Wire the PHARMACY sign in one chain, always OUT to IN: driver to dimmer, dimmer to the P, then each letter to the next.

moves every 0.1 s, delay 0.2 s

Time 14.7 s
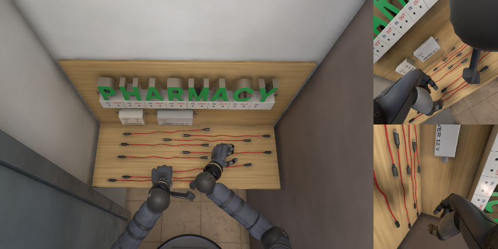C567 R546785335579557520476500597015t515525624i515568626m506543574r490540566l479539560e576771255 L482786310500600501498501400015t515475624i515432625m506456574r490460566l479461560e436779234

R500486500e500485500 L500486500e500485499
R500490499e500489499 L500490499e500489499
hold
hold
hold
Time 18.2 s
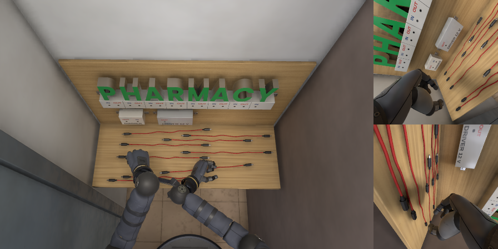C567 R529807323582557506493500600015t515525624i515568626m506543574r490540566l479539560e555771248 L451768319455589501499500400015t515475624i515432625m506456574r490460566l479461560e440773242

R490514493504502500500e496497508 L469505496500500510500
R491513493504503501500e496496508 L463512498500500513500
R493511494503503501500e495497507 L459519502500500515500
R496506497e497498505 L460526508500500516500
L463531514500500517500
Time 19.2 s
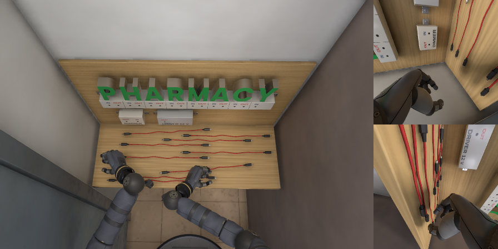C567 R524814320582557506498494600015t515525624i515568626m506543574r490540566l479539560e552769252 L417787327420560500499499400015t515475624i515432625m506456574r490460566l479461560e419770234

hold
L500500500
L500499500
hold
hold
R500507500t500505500i500494500e500498504
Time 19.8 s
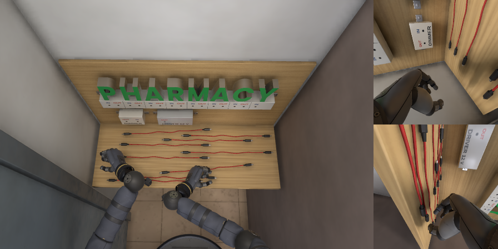C567 R524814320582557506498494600015t515525624i515568626m506543574r490540566l479539560e552769252 L416790329418557501499500400015t515475624i515432625m506456574r490460566l479461560e419770234

R500513500e500496507
R500513500i500494500e500496507
R500509500t500504500i501494500e500498505
R500505500i501494500e501499503
Rt502504501i501494500e501499501
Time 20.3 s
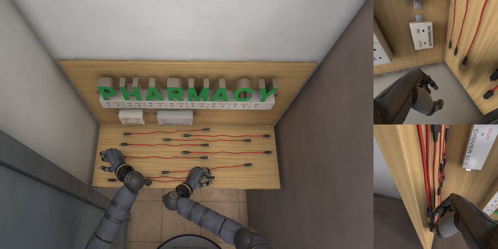C567 R524819320582557506498494600007t513530624i516561626m506543574r490540566l479539560e552768254 L416790329418557500499500400015t515475624i515432625m506456574r490460566l479461560e419770234

Rt502505500i501492499
Rt502506500i501491499
Rt502507500
Rt502505499i501493498
Rt503510497i502489496m500500498r500500498l500500498
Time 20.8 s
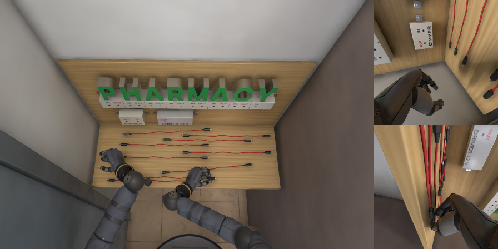C567 R524819320582557506498493600002t513533625i516557627m506543574r490540566l479539560e552767255 L416790329418557501499500400015t515475624i515432625m506456574r490460566l479461560e419770234

Rt504514495i503484494m500500497r500500497
Rt503514495l501500497
Rt503515496i503482494m500500497r500500497
R501501499t503517495i504480493m500500497r500500497l501501498 L501501500t500501500i500499500
R501495499499498501500t503519493i504477491m500500497l501500498 L506507498
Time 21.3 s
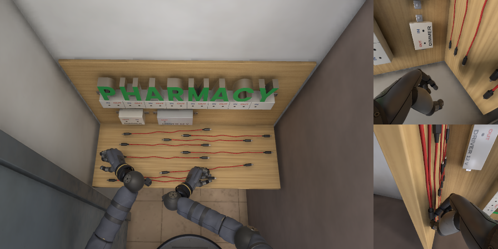C567 R524819320582557506497493600000t513535624i516557627m506544571r490540563l479539557e552767255 L416790329418557501499500400015t515475624i515432625m506456574r490460566l479461560e419770234

R501490498498495503500t503520493i503477490m500500497r500500497l500500498 L512514495501500501500
R501491498497491504500t505520493m500500497l500500498 L519522493502500501500
R501491500496487506500t507514496i500484494m500500497r500500497l500500498 L525528490502500500500
R502493499496484507500t509510497i501490496m500500497r500501497l500501498 L528532488502500500500
R502493498496484507500m500500497l500501498 L528531488503500500500
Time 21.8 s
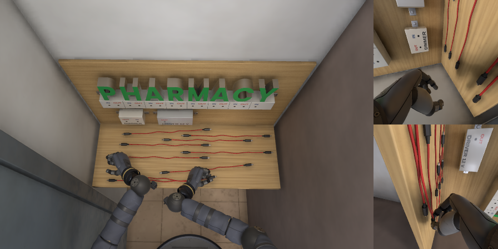C567 R524815320577562514485497599000t510535624i517555626m506544566r490540559l479540554e561769254 L424799326418557502499502400016t515475624i515432625m506456574r490460566l479461560e424772231

R501494499497487506500t506511497m500501498 L523526490
R501496500497490505500t502512497m500501498r499501499l500501499 L517519493501500500500
R501497500498493503500 L511513496501500500500e504501499
R500498499499495502500t499512497r500501499 L507508497
L503504498
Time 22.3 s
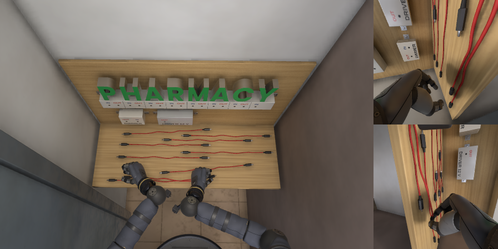C567 R524813320566571526463499593002t516534625i517556626m506545563r490541557l478541552e575768252 L435811321418557504499505400016t515475624i515432625m506456574r490460566l479461560e431774228

hold
hold
hold
hold
Re498502496
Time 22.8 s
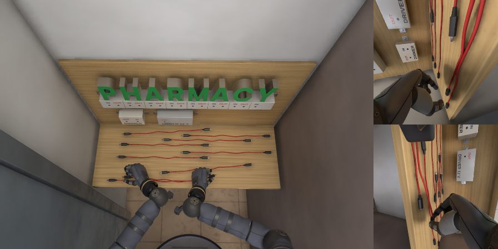C567 R524813320564571527461499592002t515534625i517556626m506545563r490542556l478541551e576768252 L436812321418557504499505400016t515475624i515432625m506456574r490460566l479461560e432774228

Re494507485
Re489511476
Re486512472
Re484511472
Re483509474
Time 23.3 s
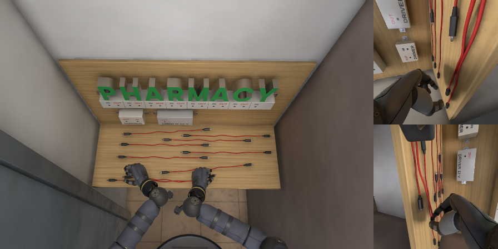C567 R524813320564571527462500592002t515534625i517556626m506545563r490542556l478541551e572772243 L436812321418557504499505400016t515475624i515432625m506456574r490460566l479461560e431774228

hold
Re496502494
hold
R500500500
hold
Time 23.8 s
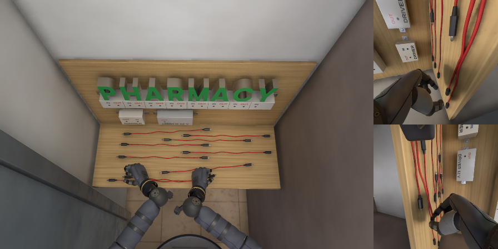C567 R524813320565571527462499592002t515534625i517556626m506545563r490542556l478541551e567774236 L436812321418557504499505400016t515475624i515432625m506456574r490460566l479461560e431774228

hold
R500500499499499501500 L501501499
R501500499499497501500 L503503499
R501499499499496501500t499512496r499501499 L505505498501500500500
R501498500499496502500 L506505498
L504504498
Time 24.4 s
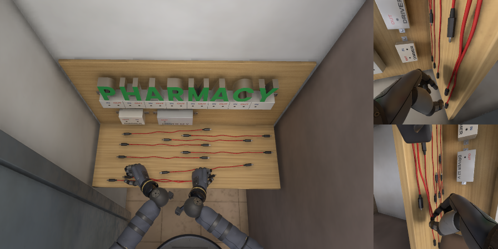C567 R524812319563572529458500591002t515534625i517556626m506545563r490542556l478541551e569774236 L437813320418557504499506400016t515475624i515432625m506456574r490460566l479461560e432775228

hold
hold
Rt503511497
hold
L500501500500501500500t500496500i499504500
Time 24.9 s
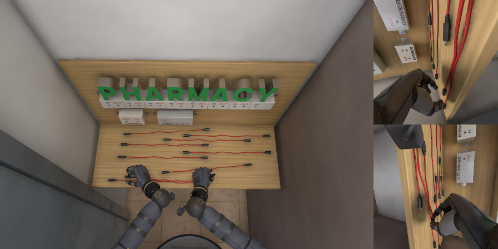C567 R524812320561573530456500590001t512534625i517556626m506545563r490543556l478542551e570774236 L437815320418557504499506400016t515475624i515432625m506456574r490460566l479461560e433775228

L502507500500503500500t500495500i500505500
L504513499500504500500t500495500i500505500
L504513499500505500500t500496500i500506500
L502510500500504500500t500496500i500506500
L500505500500502500500t500496500i500506500
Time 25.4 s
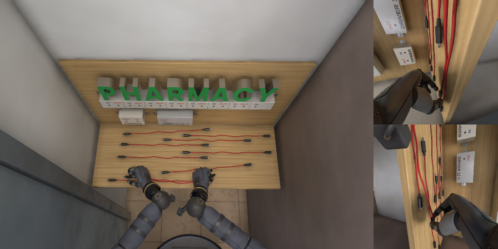C567 R524812320561573530457500590001t513534625i517556626m506545563r490543556l478542551e570774236 L439819320418557508494506400008t515470624i515437626m506457574r490460566l479461560e432775227

Lt502495500i501506500
Lt502494500i501507500
Lt502494500i501508499
Lt502493499i501509498
Lt503495499
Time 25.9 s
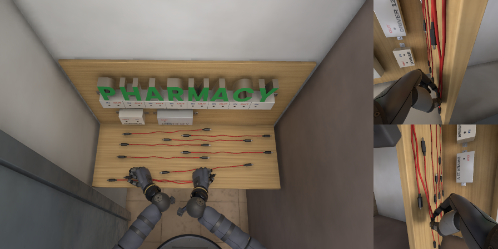C567 R524812319561573530457500590001t513534625i517556626m506545563r490543556l478542551e570774236 L439819320418557510492506401003t512467625i516442627m506457574r490460566l479461560e432775227

L499503499t503490497i502513496m500500499r500500498l500500499
Lt504486496i503518494m500500497r500500497l501500497
Lt504485495i503519493
Lm500500497r500500497
Lm500500497r500500497l501500497
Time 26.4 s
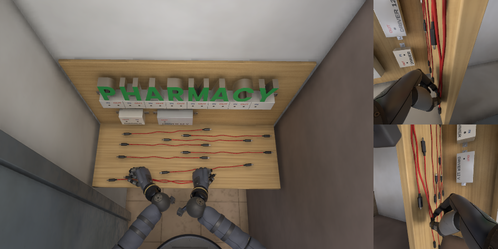C567 R524812319561573530457500590001t513534625i517556626m506545563r490543556l478542551e570774236 L439819320418557510492506401000t512465625i516444627m506456572r490460564l479461557e432775227

Rt503512497i501489497 Lm500500497e506502495
Lm500500497r500500497e514503490
Lm500500497r500500497l500500498e516503489
hold
Lm500500497r500499497l500499498
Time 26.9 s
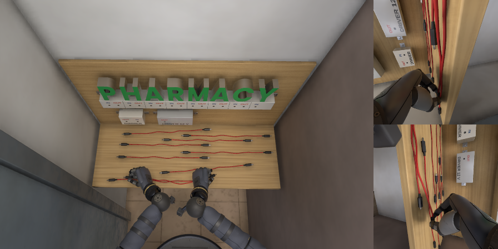C567 R524812319561573530457500590001t514534625i516556627m506545563r490543556l478542551e570774236 L439819320418557510492506401000t512465624i516444627m506456567r490460560l479461554e436775224

hold
hold
R494498503499497498500 L501497497t504483495i504520493m500499498r499499499l500499499e495500499
R487496507499493497500 L501489495498501500500t504480493i504523491e491499497
R479493511498489495500 L491480498495505501500t504482494i502520492r499499499
R475491513497487494500 L481477502492509502500t505482494i496520491r500498499l500499499
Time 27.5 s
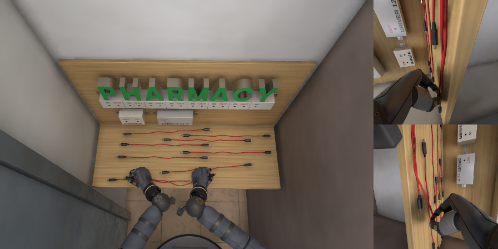C567 R522811321561572532452502588001t514534625i516556627m506545563r490543556l478542551e569774238 L440817319418557511491505401000t512464624i523446627m506455563r490459557l479459552e435775223

R475491513497487494500 L481479507492510503500t507488496i498515494
R479492511498488495500 L488485509494510504500t507491498i497510496
R485494509499491497500 L493490509496508503500
R491496506499494498500 L496493506497505502500
R496498502499497499500 L498496503t504488497
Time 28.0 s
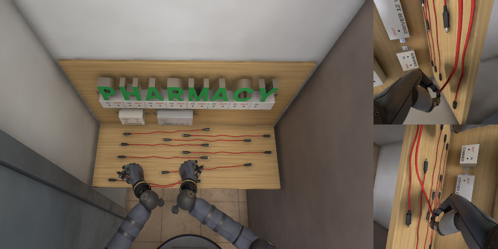C567 R510807328560568542435511575001t514534625i516556627m506545563r490543556l478542551e564772246 L432808323418554518475493404001t510466624i517446626m506455563r490457556l478458551e424773223

L499498501500501500500
Lt501488497
R500500500
Rt501511497i502488496
hold
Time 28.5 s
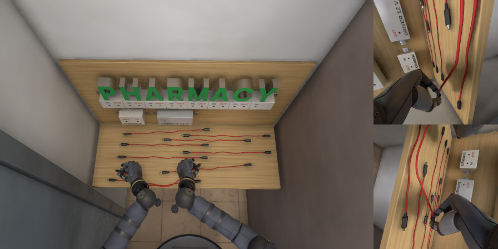C567 R509806328560567543433512573001t514534625i516556627m506545563r490543556l478542551e563771247 L432807323418554519472491404001t511467625i517446626m506455563r490457556l478458551e423772224

Le511503494
Le522507488
L501501499e528508486
Le529506487
L500500499e521503491
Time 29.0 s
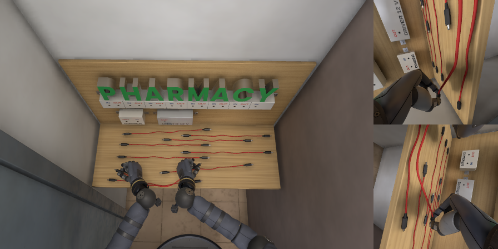C567 R509806328560567543433512573001t514534625i516556627m506545563r490543556l478542551e563771247 L432807324418554519473492404001t510467625i517446626m506455563r490457556l478458551e430775220

Le509501496
hold
hold
hold
R496498502500497499500 L500496503499502501500e493499505
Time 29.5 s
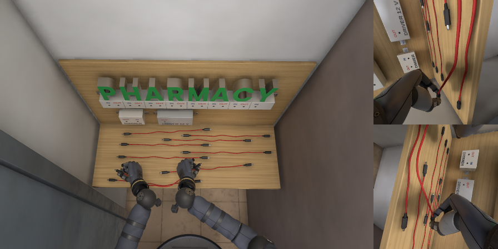C567 R509806328560567543433512573001t514534625i516556627m506545563r490543556l478542551e563771247 L432807323418554519472492404001t510467625i517446626m506455563r490457556l478458551e436775217

R492496505500494498500 L500492507497505502500e486498509
R487495508499492497500 L499490510496508502500e483497510
R483494511499490496500 L498489512496510502500
R479491514499487495500 L499486516495512503500
R477489516499484495500 L500485519494515504500
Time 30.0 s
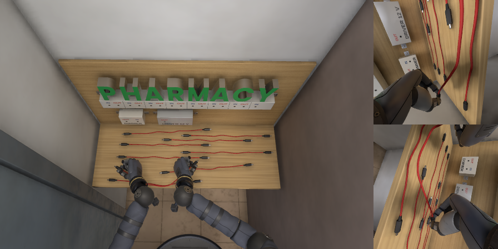C567 R503804332557565550426516565001t514534625i516556627m506545563r490543556l478542551e562770252 L431803327418552525463486408001t510467625i517446626m506455563r490457556l478458551e429774221

R480489516500485496500t500512496 L500486518494514504500
R484491513501487497500t500514495i502487495 L500489515496512503500t501486496i502514495
R488493509501490498500t501512496i502489496 L501492510497509502500t502488497i502512496
R493495506500494499500 L501494506498506501500
R497497503500497500500 L500496503499503500500
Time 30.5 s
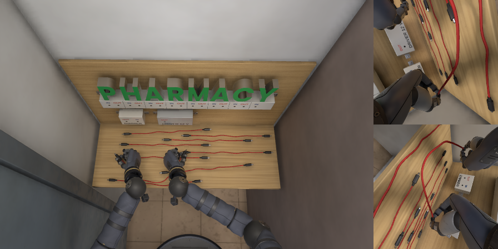C567 R493799340548561563414522545001t512534625i516556626m506545563r490543556l478542551e560765260 L432796336422549539444475421000t508466624i517446626m506455563r490457556l478458551e420771229

Li501511496
R500500500
hold
hold
Le512505495
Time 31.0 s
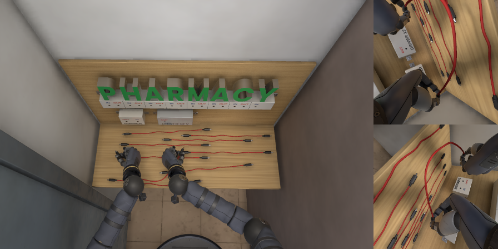C567 R492799341547561564412522543001t513534625i516556626m506545563r490543556l478542551e560764261 L432795337423550541442474423000t508466624i517446626m506455563r490457556l478458551e418770230

Le525510491
Le532511489
L502500500e533509490
Le532507492
Le521504495
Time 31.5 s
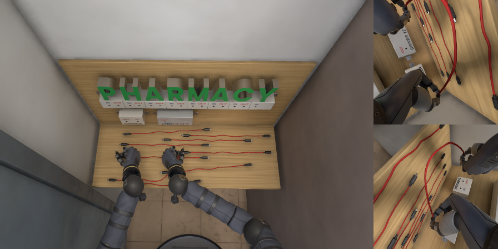C567 R492799341547561564412522543001t513534625i516556626m506545563r490543556l478542551e560764261 L432795337423550540442474422000t508466624i517446626m506455563r490457556l478458551e431774226

hold
hold
R497498502500497499500 L499499502499502501500
R494496505500494499500 L499496504498505501500e483497506
R490494509501492499500 L499494508498508502500e477495510
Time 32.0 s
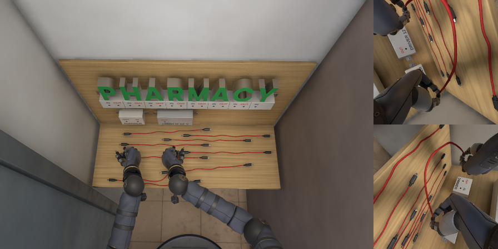C567 R492798341546560565412522541001t513534625i516556626m506545563r490543556l478542551e560764262 L432795338423549541442473423000t508466624i517446626m506455563r490457556l478458551e435775225

R487493510501490499500 L499494511497510502500
R485491510501488499500 L499494512496511502500
R486491510502488500500t503512497 L499494511496511502500
R490493508502490501500 L499495509497509502500
R494496505501493501500 L500497506498506501500
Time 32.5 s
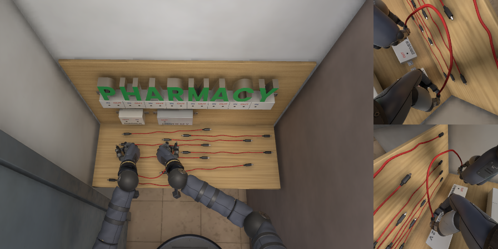C567 R484794346534558574406523525001t513534625i516556626m506545563r490543556l478542551e560760268 L431792343430549551430467436000t508466624i517446626m506455563r490457556l478458551e424772232

R497497503 L500498502499503500500
R499499501500499500500
L500500500
hold
hold
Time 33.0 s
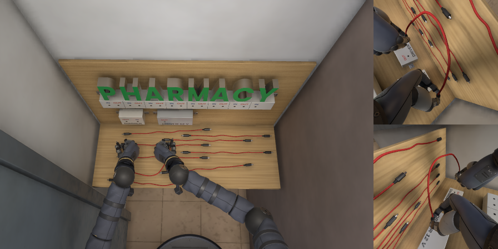C567 R482793348528558577404522519001t513534625i516556626m506545563r490543556l478542551e560759269 L431792345432550554427465441000t508466624i517446626m506455563r490457556l478458551e421771234

Le512504497
L501499500500501500500e525508494
Le531510494
L501500499e531508495
Le523505497
hold
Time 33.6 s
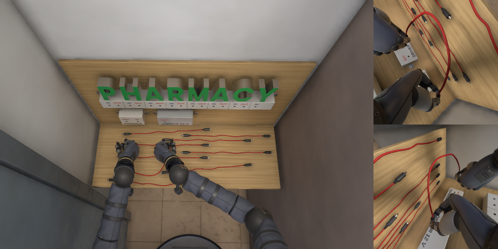C567 R482793348529558577404522519001t513534625i516556626m506545563r490543556l478542551e560759269 L431791345433550555427465442000t508466624i517446626m506455563r490457556l478458551e432774231

hold
hold
hold
hold
R497498502500497500500 L500499502499502501500
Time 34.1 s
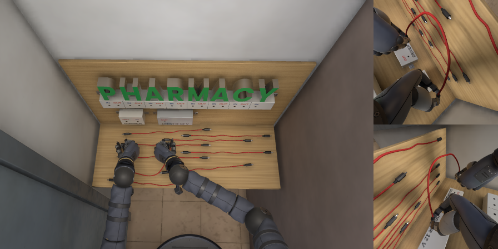C567 R482793348529558577404522519001t513534625i516556626m506545563r490543556l478542551e560759269 L431791345433550555427465442000t508466624i517446626m506455563r490457556l478458551e435775231

R494496504501494500500 L500498505499505501500e484496507
R491494508501492501500 L499498508498508501500
R488494511501490501500 L498498509497510502500
R488495520501490501500 L498499510496512502500
R490497528501491501500 L498499510496512501500
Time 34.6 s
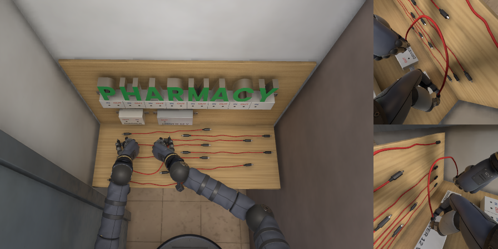C567 R478791351519557580403522508001t513534625i516556626m506545563r490543556l478542551e561756273 L431791348437550560422461451000t508466624i517446626m506455563r490457556l478458551e427772235

R495499526t503513496i502488496 L498500509497510501500t504488497i501512496
R498501519500498501500t503515495i502486495 L498501506498508501500t504489497i501511496
R500501510t503513496i502488496 L499500502498505500500
Rt502512497i501489497
L501499500500500500500
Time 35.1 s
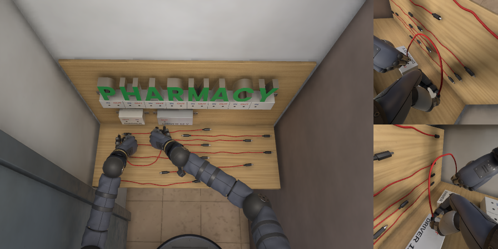C567 R475791363512556582402520500001t514534625i516556626m506545563r490543556l478542551e557749280 L430791352447552567416457467000t508466624i517446626m506455563r490457556l478458551e419768240

hold
Rt502511497i502488496
hold
hold
R500499501500498500500t502513496i502487496
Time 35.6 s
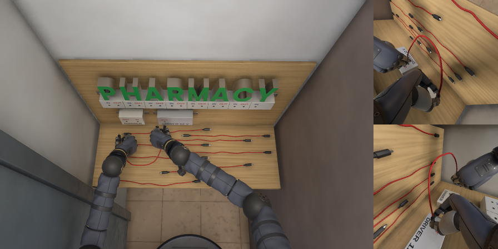C567 R475791363512556582402520500001t514534625i516556627m506545563r490543556l478542551e557749280 L431791353447552567416457467000t508466624i517446626m506455563r490457556l478458551e419768240

R501499503499497500500t502514495i503486495
R502499504499497500500
R501499504499497500500
R501499505i501486495
R501500505
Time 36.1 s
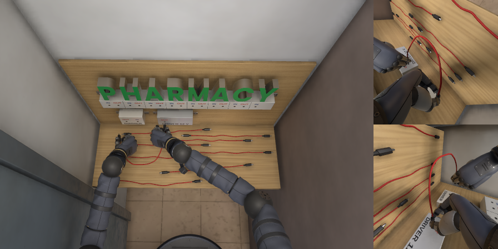C567 R475790364508557582402520495001t514535625i518556627m506545563r490543556l478542551e558747282 L431791353447552567416457467000t508466624i517446626m506455563r490457556l478458551e419768240

R500500504
R500499504
hold
Rt501516495i503483494
Rt501519494i503481493
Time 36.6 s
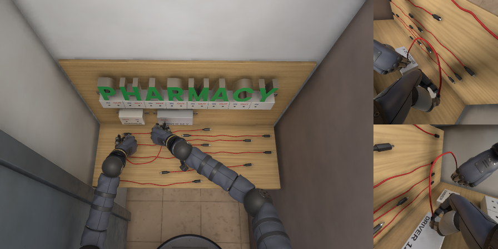C567 R475790366507557582402520495001t514535625i516556626m506545563r490543556l478542551e558745283 L431791352447552567416457467000t508466624i517446626m506455563r490457556l478458551e419768240

Rt502521492i504479491
Rt503524490i505475489
R501501504t503526489i505473488
R501501505
R502500506
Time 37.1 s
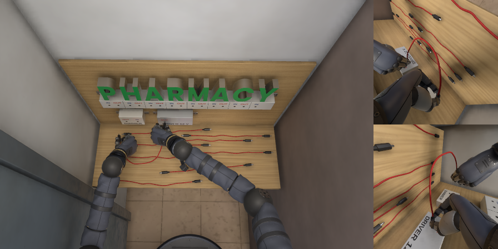C567 R475790366507558581402520495000t514535624i516556626m506545563r490543556l478542551e558745283 L431791352447552567416457467000t508466624i517446626m506455563r490457556l478458551e419768240

R502500508
R502501509
R502501508
hold
hold
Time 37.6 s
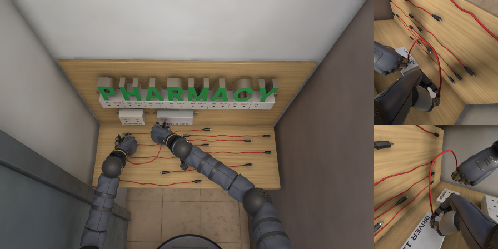C567 R475790367507558581402520494000t515536624i517556627m506545563r490543556l478542551e557745283 L431790352447552567416457466000t508466624i517446626m506455563r490457556l478458551e419768240

hold
R502501505t500519493i503479491
R501500502500500500500t500506498i501492498
R500500501t500499500i500501500
R500500499t500498500i499502500
R500501496501501500500t500497500i499503500
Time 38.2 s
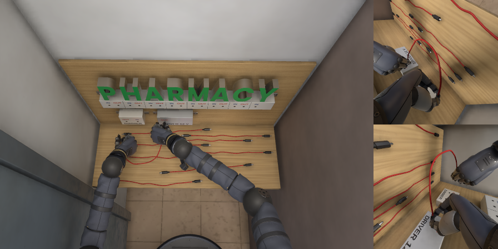C567 R475790367507558581402520494001t515535624i517557627m506545563r490543556l478542551e557745283 L431791352447552567416457467000t508466624i517446626m506455563r490457556l478458551e419768240

R500502493501503500500t500496500i499504500
R500502492501504500500t500494500i499506499m500499505r500500503l500499502
R500501493501504500500t500497500i499504499m500499504r500499504l501498506
Rt500501500i499502499m500499508r500498507l500499504
Rt500502500i500500499r500499504
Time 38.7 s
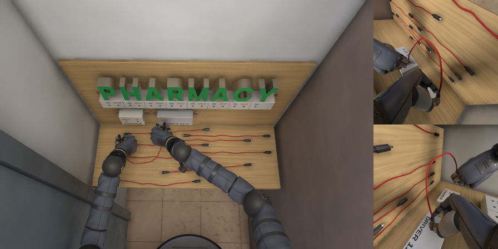C567 R475791364511557582402520499009t515529624i516562627m506544565r490542557l478541552e557748280 L431791353447552567416457467000t508466624i517446626m506455563r490457556l478458551e419768240

Rm500501504r500501503l500500502
Rm500500502r500500502
Rt500504500i500496500m500500503r500499504l501499504
Rt500505500
R500501500i500495500
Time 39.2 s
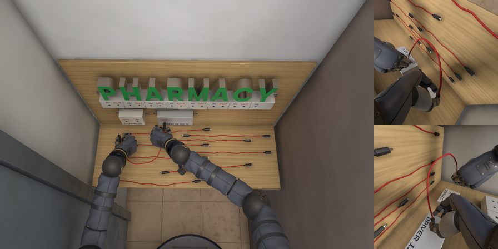C567 R475791364512556582402520500007t515531624i516563625m506543572r490541564l478540558e557749280 L431791352447552567416457467000t508466624i517446626m506455563r490457556l478458551e419768240

Rt500504500i500495500
Rt500504500i501495500
Rt500504500i501495500
Rt500501499i500498499
R501499501t500506497i501493497m500500499r500500499l500500499
